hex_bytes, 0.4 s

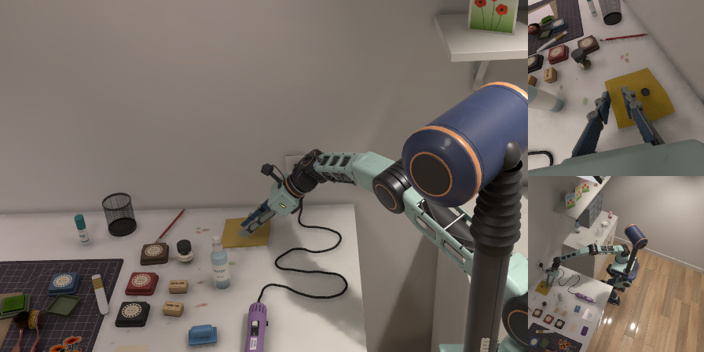R -131 1121 1502, -70 70 11, 14 -1 99, 28. Camera 1176, -4 54 84, 100 8 0

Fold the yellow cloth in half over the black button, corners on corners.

7D17597D988A80975FCCB
